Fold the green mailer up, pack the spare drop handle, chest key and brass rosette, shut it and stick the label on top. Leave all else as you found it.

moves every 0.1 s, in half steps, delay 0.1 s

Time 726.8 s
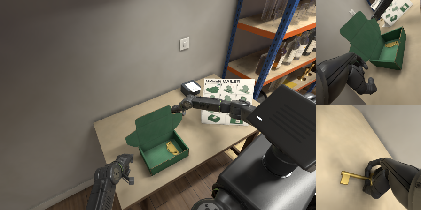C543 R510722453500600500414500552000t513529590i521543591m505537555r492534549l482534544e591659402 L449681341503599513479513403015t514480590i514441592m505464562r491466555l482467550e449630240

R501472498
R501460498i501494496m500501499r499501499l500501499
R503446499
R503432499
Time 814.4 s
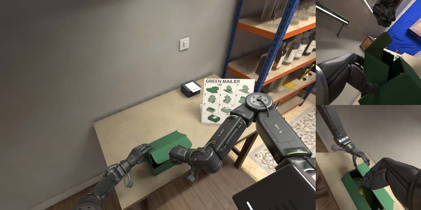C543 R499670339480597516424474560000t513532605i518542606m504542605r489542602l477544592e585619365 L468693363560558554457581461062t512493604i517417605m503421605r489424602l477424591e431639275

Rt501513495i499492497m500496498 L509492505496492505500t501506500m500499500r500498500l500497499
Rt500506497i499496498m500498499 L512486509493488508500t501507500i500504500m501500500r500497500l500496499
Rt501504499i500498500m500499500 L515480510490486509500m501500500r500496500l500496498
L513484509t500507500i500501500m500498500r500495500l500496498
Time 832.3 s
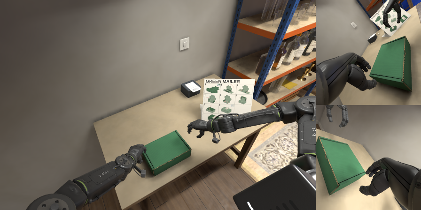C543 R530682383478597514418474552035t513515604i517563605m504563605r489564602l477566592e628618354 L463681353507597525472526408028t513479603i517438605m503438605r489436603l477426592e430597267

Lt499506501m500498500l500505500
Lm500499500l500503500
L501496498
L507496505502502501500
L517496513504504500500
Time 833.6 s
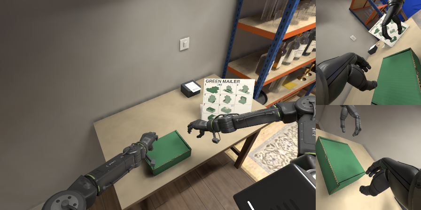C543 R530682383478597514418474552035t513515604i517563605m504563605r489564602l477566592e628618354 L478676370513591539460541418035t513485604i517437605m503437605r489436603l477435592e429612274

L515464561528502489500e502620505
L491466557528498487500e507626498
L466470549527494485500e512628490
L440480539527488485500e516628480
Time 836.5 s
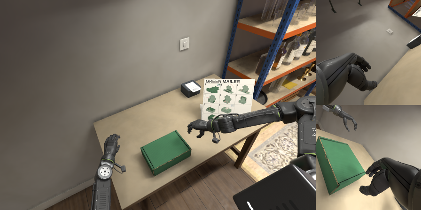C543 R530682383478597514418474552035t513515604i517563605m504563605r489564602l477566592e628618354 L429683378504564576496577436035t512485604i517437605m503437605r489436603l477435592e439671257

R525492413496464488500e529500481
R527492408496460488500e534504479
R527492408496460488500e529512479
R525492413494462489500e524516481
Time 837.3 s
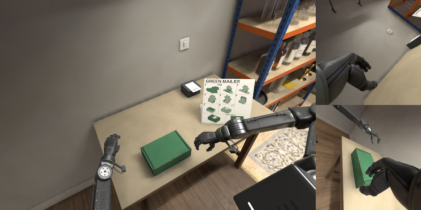C543 R537681359486599504403485521035t513515604i517563605m504563605r489564602l477566592e637619348 L429683378504564576496577436035t512485604i517437605m503437605r489436603l477435592e439671257

hold
hold
B505496494
B513490483
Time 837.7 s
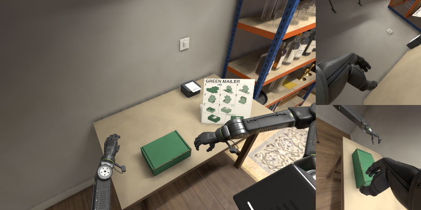C543 R537680359486599503403486520035t513515604i517563605m504563605r489564602l477566592e637619348 L429683378504564576496577436035t512485604i517437605m503437605r489436603l477435592e439671257

B522482471
B530475461
B537469452
B543464443
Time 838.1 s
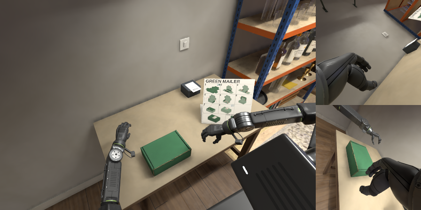C543 R550680373487599504405486529035t513515604i517563605m504563605r489564602l477566592e646619352 L444683402512564576490577436035t512485604i517437605m503437605r489436603l477435592e442671277

R503496497 B547460437
B549457434
B550456433
B550457434
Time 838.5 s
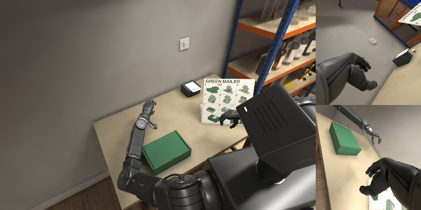C543 R580681397488599507413486547035t513515604i517563605m504563605r489564602l477566592e670619357 L482683445526564572478576439035t512485604i517437605m503437605r489436603l477435592e455671321

B547460438
B543464443
B537469450
B530474460
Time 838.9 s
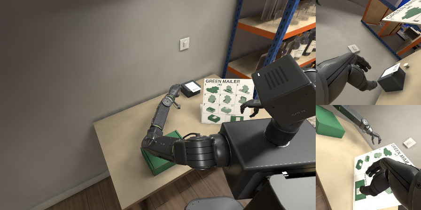C543 R613681414489599509423486562035t513515604i517563605m504563605r489564602l477566592e695619359 L525683480538565566467576444035t512485604i517437605m503437605r489436603l477435592e477671363

B522481471
B514489482
hold
hold
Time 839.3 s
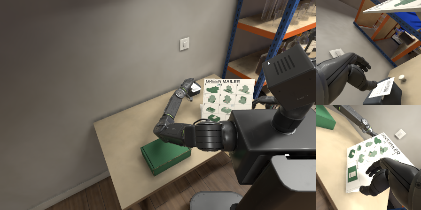C543 R628681420489599510428486567035t513515604i517563605m504563605r489564602l477566592e708619358 L546683492543565563463576447035t512485604i517437605m503437605r489436603l477435592e490671382

hold
hold
hold
hold
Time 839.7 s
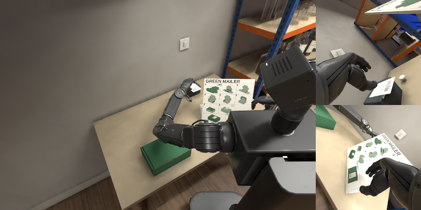C543 R627680419490599510427486567035t513515604i517563605m504563605r489564602l477566592e708619358 L544683491543564563463577447035t512485604i517437605m503437605r489436603l477435592e491671382

hold
hold
hold
hold
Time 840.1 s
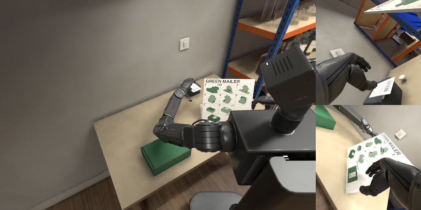C543 R627680419490599510427486567035t513515604i517563605m504563605r489564602l477566592e708619358 L545683491543564563463577447035t512485604i517437605m503437605r489436603l477435592e491671382

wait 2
Lt500504501i500495501m500505497r500502499
Lt500512501i498486501m500515487r501515492l502508499
Lt500520500i496479499m501524472r501526478l504522491
Lt500521498i496480497m502521466r502526463l505531473
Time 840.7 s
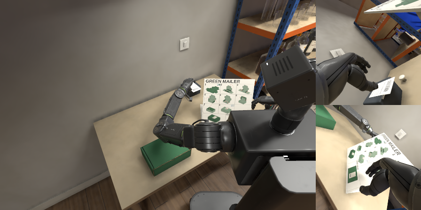C543 R627680419490599510427486567035t513515604i517563605m504563605r489564602l477566592e708619358 L545683491543564563463577447041t512492606i516428607m503447597r490445598l478439591e491671382

Lt500515497m501511474r500516464l504524462
Lt500508498r501505476l501510471
Lm500501494r501501492l500501486
Lm500500496r501500498l501500497
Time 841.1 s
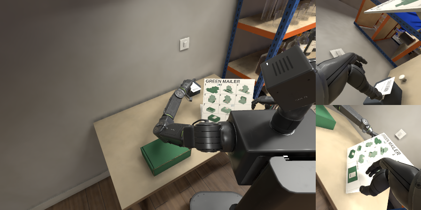C543 R627680419490599510427486567035t513515604i517563605m504563605r489564602l477566592e708619358 L545683491543564563463576447060t512510603i513412604m505463566r491467558l482467554e491671382

Lr500500497l501500496
L500498496t500498501i499502501
L500502496r500500498l500500498
L498506495t501496501i500504501
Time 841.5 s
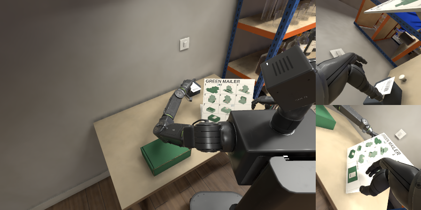C543 R627680419490599510427486567035t513515604i517563605m504563605r489564602l477566592e708619358 L545683491543564563463576447059t512510603i513412604m505463563r492467556l482467550e491671382

L498508495t500496501i500503501
L498508493t500496501i500504501
L498508493t500492502i500509502m500500499r500499499l500500499
L498508493500498500500t500498500i500503500r500499500
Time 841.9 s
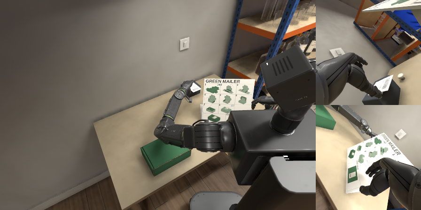C543 R627680419490599510427486567035t513515604i517563605m504563605r489564602l477566592e708619358 L544685490543564563463576447053t513505605i512416605m505463563r492467556l482467550e492673381

L498508495t500497501i500503501
L498510495t500489501i500510501m500500498r500500499l500500499
L498510495t500499499i500503499m501500500r500501500l500500501
L498510493t500495499i500499499m500500501l500500501
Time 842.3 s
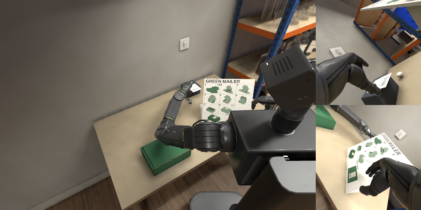C543 R627680419490599510427486567035t513515604i517563605m504563605r489564602l477566592e708619358 L544688490543564563464576447040t513497606i512425607m505463561r492466555l482467549e493674380

L498508493t500504498i500496498r500500501
L498508493t500499499i500502499
L498508495t500497500i500504500
L498510495500498500500t500495500i500506500
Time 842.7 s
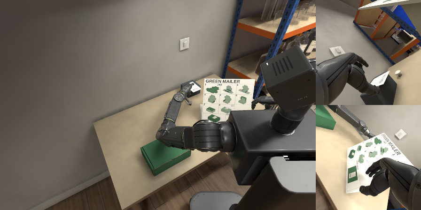C543 R627680419490599510427486567035t513515604i517563605m504563605r489564602l477566592e708619358 L543690489543564563464576447041t513498604i512425605m505463563r492466556l482467550e494676379

L498510495t500495500i500505500
L498508495i500505500
L498508495t500497500i500505500
L498508495t500497500i500505500
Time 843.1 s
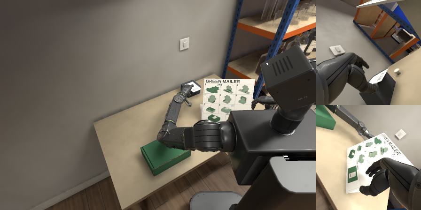C543 R627680419490599510427486567035t513515604i517563605m504563605r489564602l477566592e708619358 L543693489542565564464576446032t513492605i512432605m505463563r492466556l482467550e495678378

L498510493t500496500i500505500
L498508493t500496500i500505500
L498508493t500496500i500504500
L498506495t500496500i500503500
